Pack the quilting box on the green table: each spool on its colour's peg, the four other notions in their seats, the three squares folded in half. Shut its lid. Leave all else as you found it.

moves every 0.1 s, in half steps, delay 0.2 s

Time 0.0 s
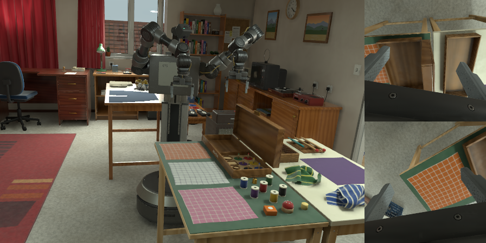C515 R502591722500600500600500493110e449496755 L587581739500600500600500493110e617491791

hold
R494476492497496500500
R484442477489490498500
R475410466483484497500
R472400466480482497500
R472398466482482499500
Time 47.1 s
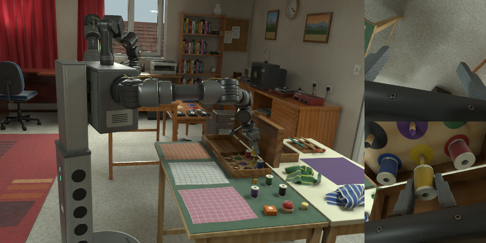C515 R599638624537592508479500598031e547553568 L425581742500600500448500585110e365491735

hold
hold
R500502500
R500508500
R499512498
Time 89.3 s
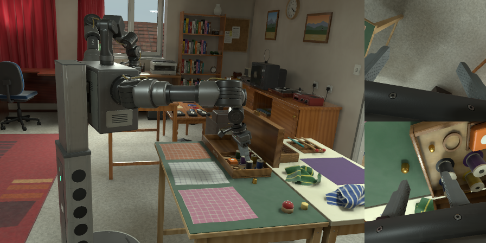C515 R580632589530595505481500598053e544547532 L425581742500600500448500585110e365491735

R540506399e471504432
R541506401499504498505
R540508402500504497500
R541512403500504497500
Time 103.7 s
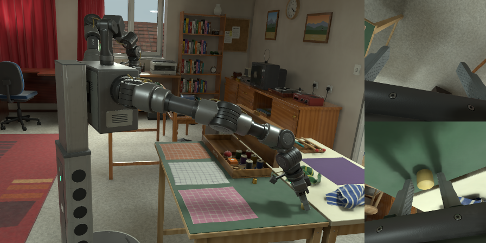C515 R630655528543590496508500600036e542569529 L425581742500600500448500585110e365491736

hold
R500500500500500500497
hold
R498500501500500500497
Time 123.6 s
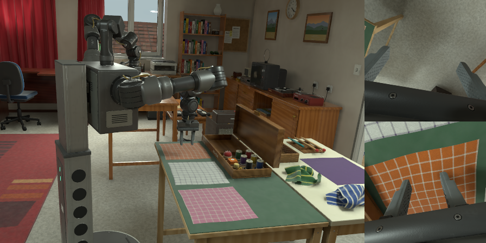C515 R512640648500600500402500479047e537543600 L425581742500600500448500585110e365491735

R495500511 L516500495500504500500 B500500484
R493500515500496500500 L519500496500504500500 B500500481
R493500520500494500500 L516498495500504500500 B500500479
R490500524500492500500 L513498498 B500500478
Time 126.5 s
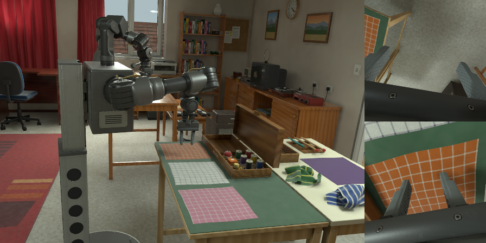C515 R512640649500600500402499478047e528544596 L444583740505600497460504591110e381494742

L474530529491494487500e439554522
L473540527489496485500e438566523
L475546523488496484500e438574523
L481554514485498483500
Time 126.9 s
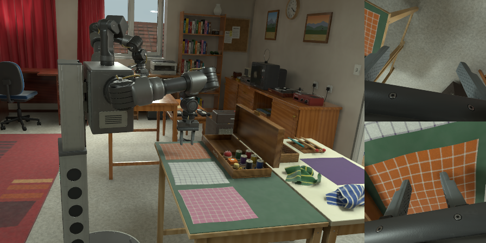C515 R512640649500600500402499479047e528544596 L439587746513599491457514589110e370503745

L489564505484502482500
L498572497483506483500e464604531
L511576487483510483500e476608532
L522580476484514485500e493612535
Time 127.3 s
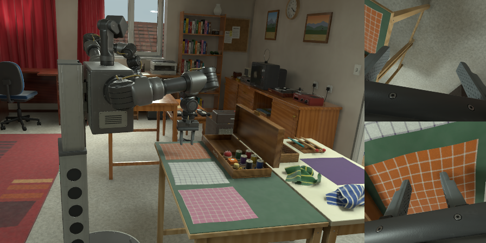C515 R512640649500600500402499478047e528544596 L436598748525595482459528587110e359518750

L534582465484518485500e508610534
L544578455487524485500e523610535
L553576447488528487500e545604534
L561570438491534487500e562592534
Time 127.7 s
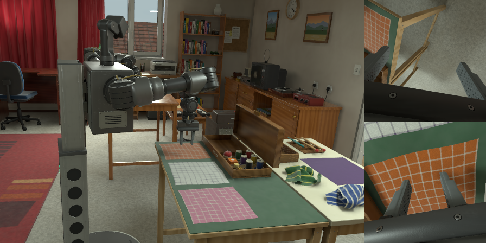C515 R512640649500600500402499478047e528544596 L440613744532589468471541586110e356539756

L565564433493536488500e571580530
L567556429499540488500e584572528
L564548431503542490500e594552523
L563540437507546490500e604530521
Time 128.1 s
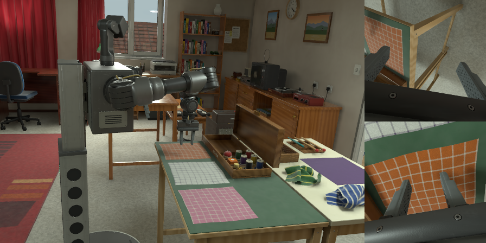C515 R512640649500600499402499479047e528544596 L453628730530584455498548588110e371560764

L559534442511546492500e608512516
L552528450515546494500e609502510
L545522460519544496500e608486506
L539518472522544496500e604474501
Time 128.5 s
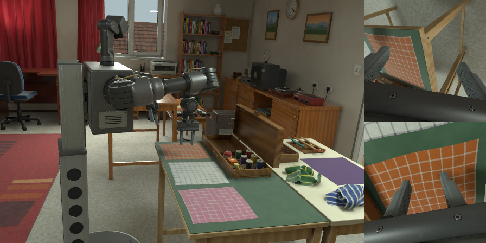C515 R512640649500600499402499479047e528544596 L464634720522585452523543587110e386564766

L534512485524542495500e592464497
L529508496525538497500e584454493
L525504507526534498500e576450489
L521498515527532500500e571446485
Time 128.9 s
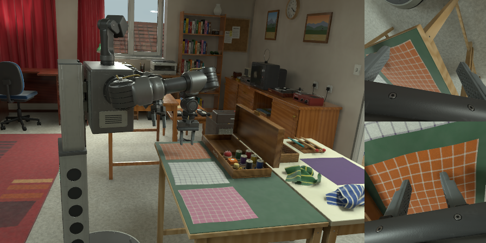C515 R512640649500600499402499479047e528544596 L471638716512591460549530582110e406560766

L518496521527528500500e561452482
L516494525524524500500e550450484
L513492525522520499500e540454483
L510490525520518500500e534454485
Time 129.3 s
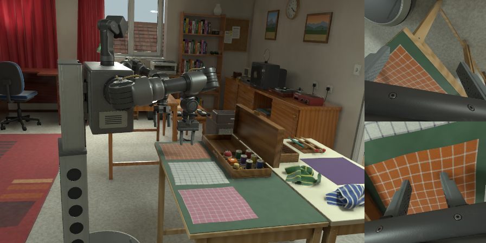C515 R512640649499600499402499479047e528545596 L475637719505597476566515573110e421549763

L506492522517514500500e527464486
L507490520513510501500e519470489
L503494515510506500500
L500496507506504501500
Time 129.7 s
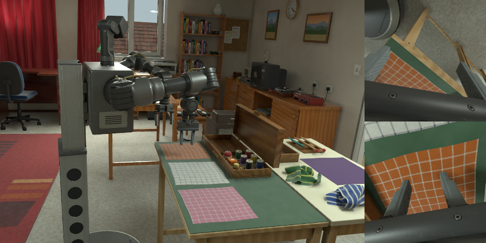C515 R512640649500600499402499479047e528545596 L477636724504599486573507568110e426541761

L500498503
hold
hold
hold
L507500490502504499494
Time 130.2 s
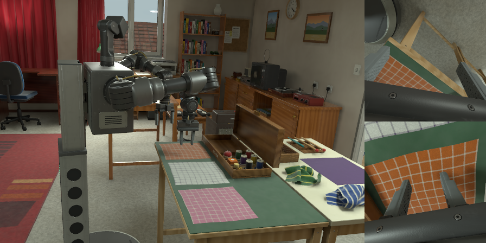C515 R512640649500600499402499478047e528545596 L477635725503599489575505566110e427540760

L515500479503510500483
L527500466504518499500
L535500457506522501467
L543502447506528501500
L548504440507532500460
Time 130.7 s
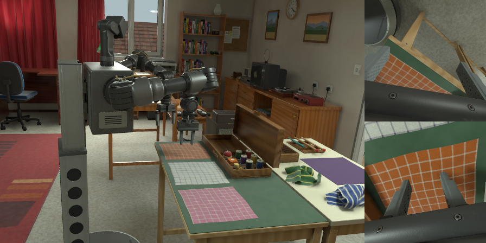C515 R512640649500600499402499479047e528545596 L480635721503599490578504562110e432540758

L553504434507536500468e590488444
L555504433507534500469
L553508434508534501500
L548512440507532500500
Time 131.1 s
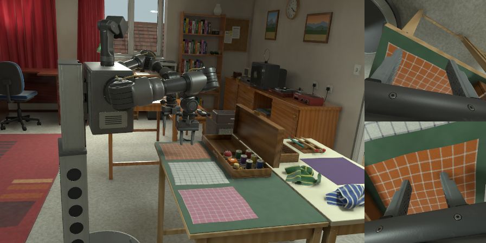C515 R512640649500600499402499479047e528544596 L490636709501600495591502542057e451538747

L541514448507526500500
L534514458504518499500
L525514470
L517512480
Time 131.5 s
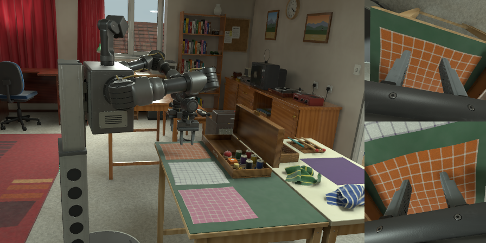C515 R512640649500600500402499479047e528544596 L498638699500600499597500526048e461538738

L509508491
hold
hold
hold
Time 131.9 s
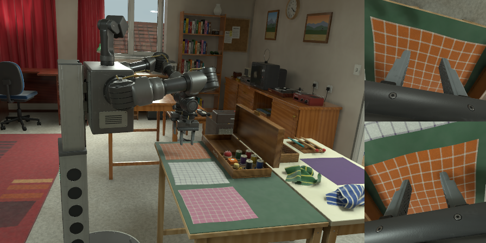C515 R512640649500600500402499478047e528544596 L502640695500600500598500522048e466540734

R503512498 L503512500500502500500
R508528497 L506526501
R513548498 L510546503
R516558498 L512558506e512536493
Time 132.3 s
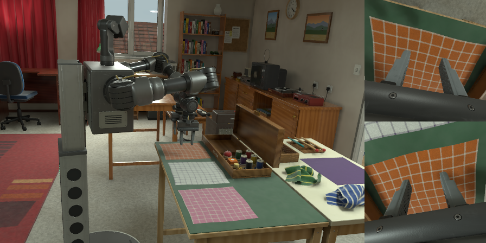C515 R512640649500600500402500478047e528545596 L502641695500600500598500522048e466541734

R513560501502500499500 L509560506
R509552499 L508552504
R503538498 L503538500
R500526500 L500524500
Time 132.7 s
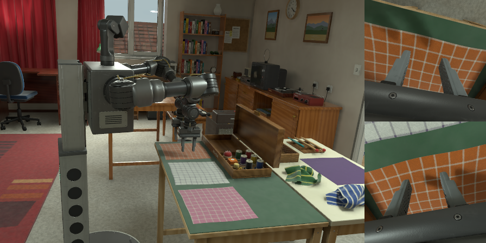C515 R515652648500600500402500479047e528554597 L504652696500600500598500521048e469549732

R500512500 L500512500
R500504500 L500504500
hold
hold
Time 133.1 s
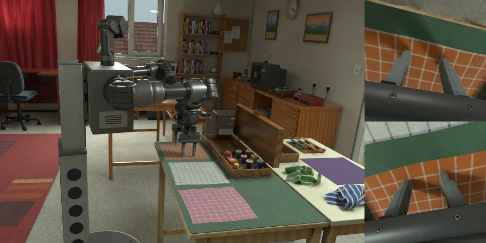C515 R515656648500600500402500479047e528557597 L504656696500600500598500521048e470552732

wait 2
R500500500
R500502500 L500502500
R500504500 L500504500
R500506500 L500506500
R500506500
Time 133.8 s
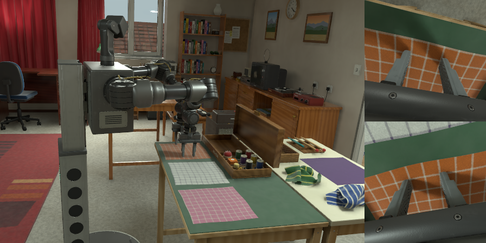C515 R515656648500600500402500479047e528557597 L504656696500600500598500521048e470552732

L499504498
R499504498 L499504498
R499504498 L499506498
R500506500500500500460 L500506500500500500490
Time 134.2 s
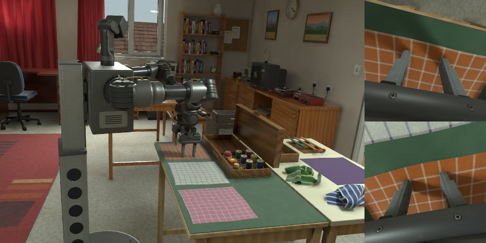C515 R515657648500600500402500479047e528558597 L504657696500600500598500521048e470552732

R500504500500500500490 L500504500500500500490
R500504500500500500490 L500504500500500500490
R502504499500500500490 L500504500500500500490
R500504500500500500490 L500506500500500500490
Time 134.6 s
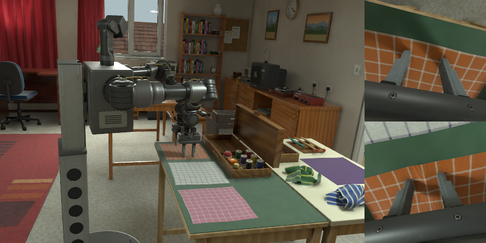C515 R515657648500600500402500479033e528558597 L504657696500600500598500521045e470553732

R500506500500500500490 L500504500500500500490
R500504500500500500490 L500504500500500500490
R500504500498500501490 L500504500500500500490
R502504499500500500492 L500504500500500500490
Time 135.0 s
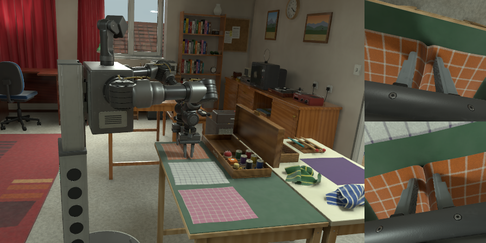C515 R515657648500600500402500479026e528558597 L504657696500600500598500521028e470553732

R502504499500500500492 L501504502500500500491
R502504499500500500492 L501504502500500500495
L501504502500500500495
L498504501500500500495
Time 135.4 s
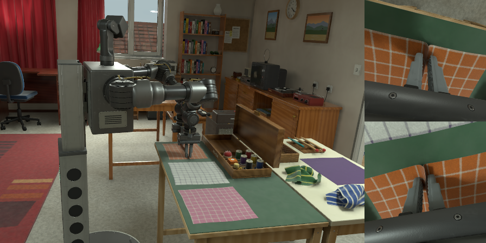C515 R515657648500600500402500478008e528558597 L504657695500600500598500521010e470553732

R500506500
hold
R500504500
R500504500500500500495 L501506502
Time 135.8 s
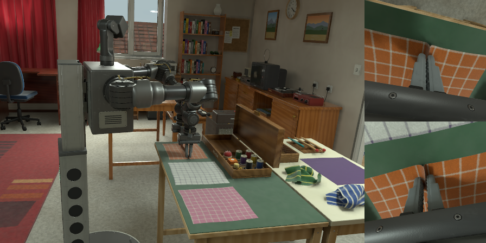C515 R515657648500600500402500478008e528558597 L504657695500600500598500521002e470553732

hold
hold
L500504500
hold
hold
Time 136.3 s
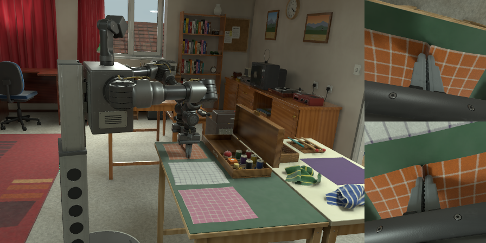C515 R515657648500600500402500478002e528558597 L504657695500600500598500521002e470553732

hold
hold
hold
hold
hold
L500506500
hold
R502506499
L500504500
hold
R500504500
hold
hold
hold
hold
hold
hold
L500506500
hold
R502506499
L500504500
hold
R500504500
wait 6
L500506500
hold
hold
R502496499 L500496500
R502486499 L498486501
R503470500 L501470502
R500456500 L500456500
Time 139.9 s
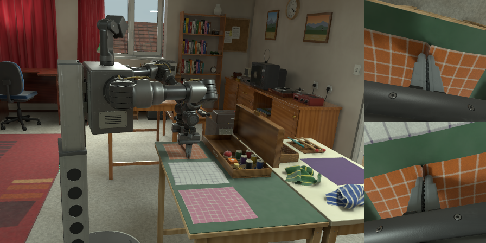C515 R515657648500600500402500478002e528558597 L504657695500600500598500521002e470553732

R498444501 L500444500
R498436501 L499436498
R499434498 L500432500
R502432499 L500432500
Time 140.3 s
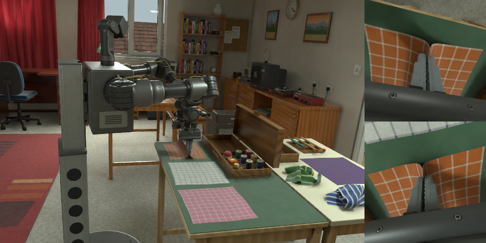C515 R515650648500600500402500478002e529553596 L504650696500600500598500521002e468548733

R504432499499500498500e495446494 L503432500500498497500e487448499
R507432502499500496500e494446495 L507432502502500496500
R515434504500500493500e491440494 L515434504502500493500
R524438505501500492500e485432496 L524438505502500493500
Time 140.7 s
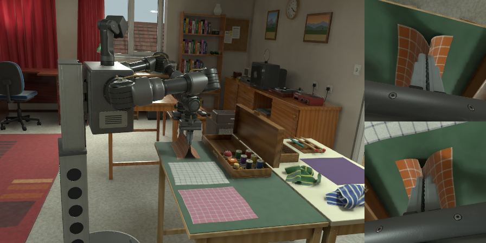C515 R515637648500600500402500478002e529544594 L504637696501600500598499522002e466539734

R533442508501500492500e483434497 L532442506501500492500
R536448509501500492500e486448495 L537448507501500492500
R533456508502500493500e491466494 L533456508
R529466506501500494500 L529466506502500496500
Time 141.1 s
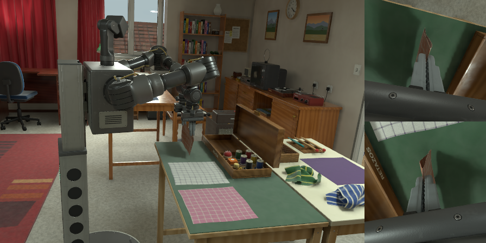C515 R519625649505600501402505478002e526532594 L508625697505600502597494522002e464530733

R521476505502500496500 L521476505502500496500
R515484504 L515484504
L507492502
hold
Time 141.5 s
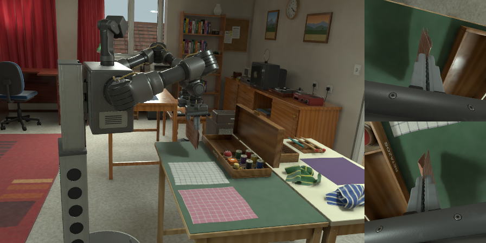C515 R525618650509600502403509478002e525526593 L514618698509600502597491522002e463526731

hold
hold
hold
hold
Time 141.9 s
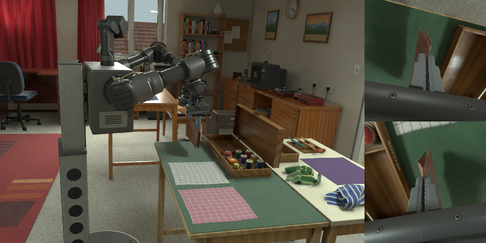C515 R526617651509600502403510479002e525526592 L515617698509600503597490522002e463525731

hold
hold
hold
R511498502500500497500 L511500502500500497500
R521498505501500494500 L521498505501500494500
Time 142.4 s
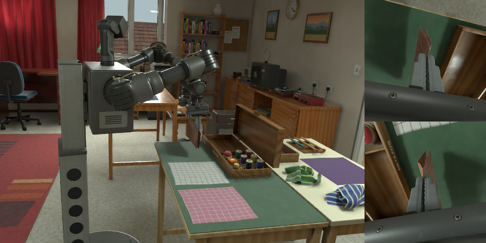C515 R526617651509600502403510479002e525526592 L515617698509600503597490522002e463525731

R535496507501500492500 L535498507501500492500
R544496510502500489500 L544496510502500489500
R558494512502500486500 L557496513502500486500
R568494515504500485500 L566494516504500485500
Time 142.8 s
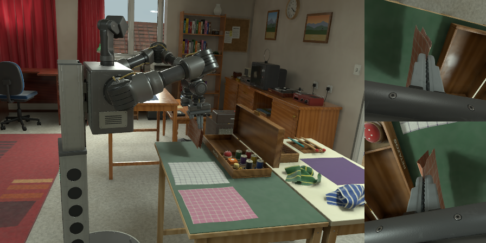C515 R531617652514599503403514479002e524526593 L521617699514599503597485522002e464526730

R577494518504500482500 L577494518504500482500
R585494518505500479500e494500512 L585492518505500479500e519506479
R589494520505500476500e493502515 L590494518506500478500
R590494518505500476500e495506514 L590494518506500478500
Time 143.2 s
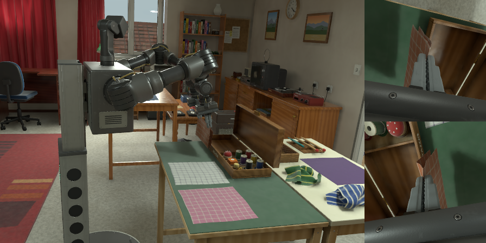C515 R543616655523597505405524479002e524526594 L532616702523597505595476521002e466527729

R590498518506500478500e499516516 L590498518506500478500
R590502518505500479500e497520517 L590502518504500478500
R590506518505500479500 L590506518504500478500
R587508518505500479500 L589508520505500479500
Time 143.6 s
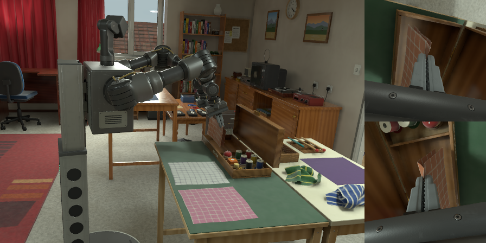C515 R560615658537593508409537480002e523527597 L549615706536593509591463520002e471530724

R586512516505500479500 L587512518505500479500
R582516517504500482500 L583516516504500482500
R572524514e500556520 L574522513503500488500
R558526512e498558521 L560526511
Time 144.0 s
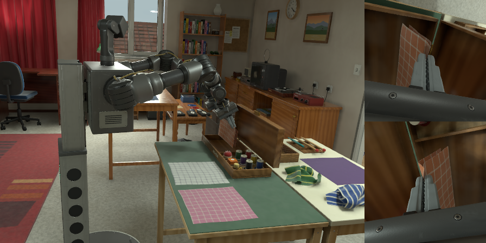C515 R577617661548587510415549481002e523533600 L566617709548587511585451519002e476536719

R544526510e497558520 L546526509
R535524507e495550516 L535522507
R524520505500500497500 L522518504
R514516505 L514516502
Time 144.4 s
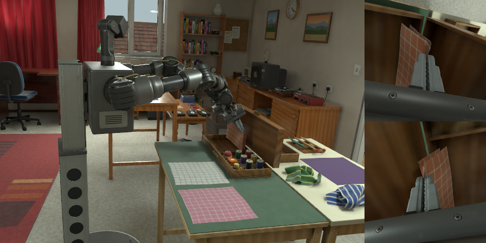C515 R588621664550586511416552481002e522544605 L577622711551585511583448518002e482544711

hold
hold
hold
hold
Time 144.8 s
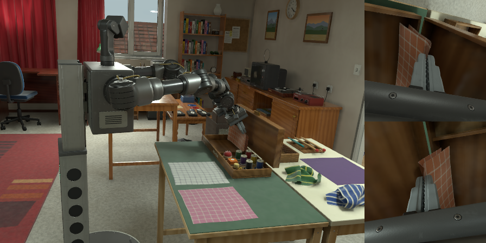C515 R590624664551585511417552481002e521549608 L580624712551585512583448518002e484549707

hold
R500500500
hold
L500500500
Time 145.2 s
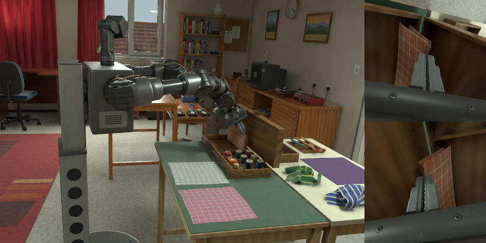C515 R590624664551585511417553481002e521549607 L580624711551585512583447518002e484549707

hold
hold
hold
hold
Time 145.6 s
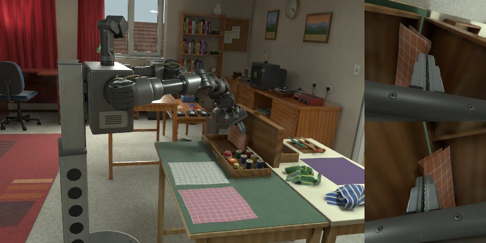C515 R590624664551585511417553481002e521549608 L580624711551585512583447518002e484549707

hold
R497508500 L497508500
R496516498 L494516499
R492526496 L492526499
R490530497 L490530497
R486532498 L488530497
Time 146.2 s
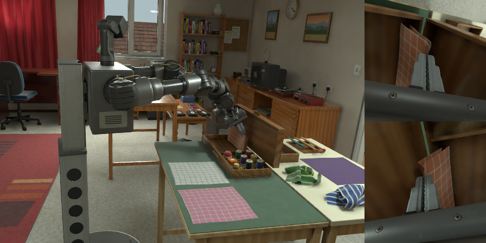C515 R590626664551585511417553481002e521550607 L579626711551585512583447518002e484550707

R482532496 L482530496
R479530495e513518481 L478530496
R475530493e513514481 L474532494
R474528494 L475530493
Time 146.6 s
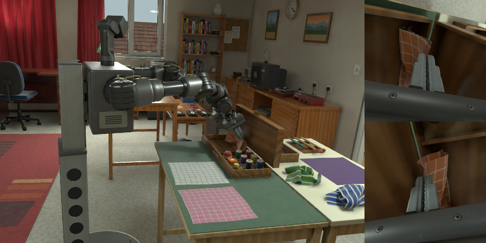C515 R587632663551585511417553482002e523552606 L577632711551585512583447518002e483552710

R475526493 L474528494
R473526493 L474524494
R473526493501500502500 L471524494e493502518
R473526493 L473524493e493500515
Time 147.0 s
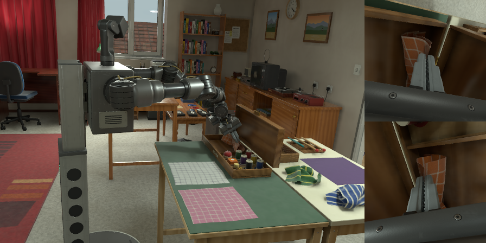C515 R582638662552585511417553482002e525555603 L572638710551585512583447518002e481554714

R473526493 L473526493
R471526494 L474524494
R472524496 L471526494
R471526494 L471526494
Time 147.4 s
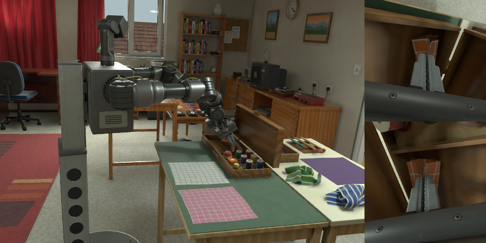C515 R577643661551585511417552482002e526556600 L567642708551585512583447518002e479554718

R473524493 L471526494
R471526491 L473524493
R473522493 L471524491
R474520494 L474520494
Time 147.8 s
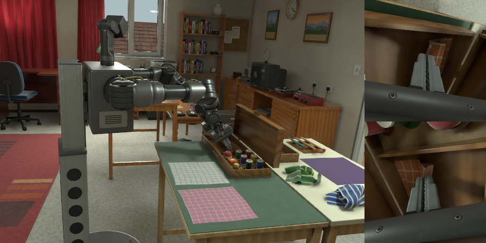C515 R572647660551585511417552482002e527558599 L561647708551585512583447518002e477556721

R476516495 L476516495
R480514497 L482512496
R485510496 L485510496
L492506499
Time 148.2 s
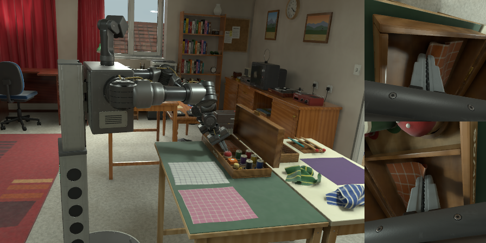C515 R567651659551585511417552482002e527561598 L556651706551585512583447518002e475558724

R496502498
hold
L500500500
hold
hold
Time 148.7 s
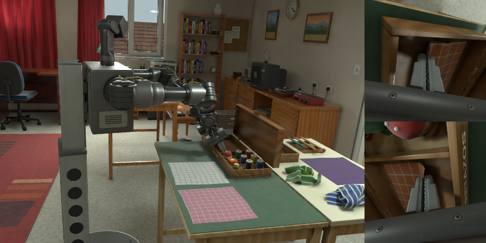C515 R565652659551585511417552482002e527561598 L555652706551585512583447518002e475558725

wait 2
R502500499500500500516 L500500500500500500516
hold
R500500500
hold
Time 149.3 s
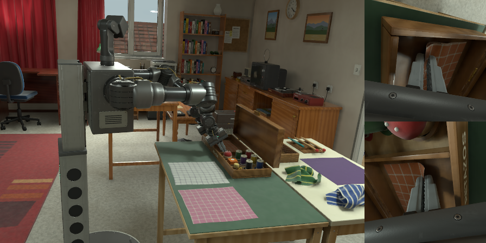C515 R566652659551585511417552482003e527561598 L555652706551585512583447518014e475558725

R498498501 L499498498
R497492500 L496492498
R493486498 L493486498
R489482495 L489480498
